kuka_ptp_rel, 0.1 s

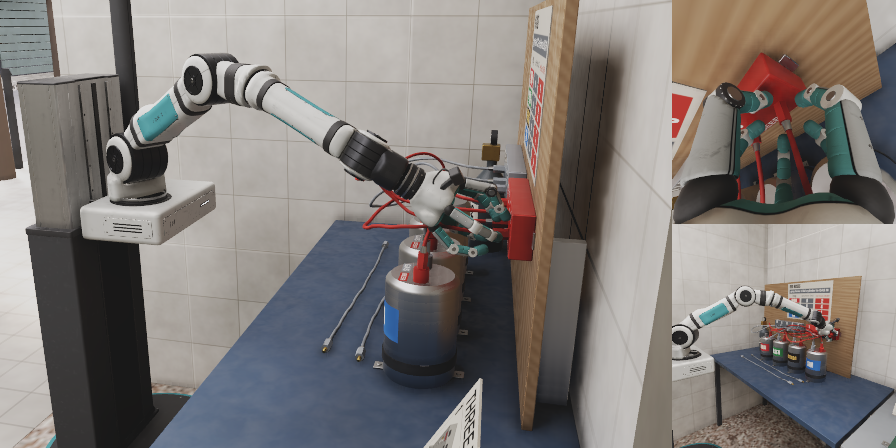R joints 27 50 60 -113 -34 -67, 889 -284 297, 86 13 -50, -51 20 -83, 53, tips 0 -35 146, 33 -11 146, 20 28 146, -21 28 146, -32 -10 146. Torso joints 605. Base. Camera 868 -1380 635, -21 93 -29, 97 23 0

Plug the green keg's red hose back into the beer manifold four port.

PTP_REL {A1 0.10, A2 -0.38, A3 0.32, A4 -0.05, A5 -0.11, A6 0.02}
GRIP(54.1)
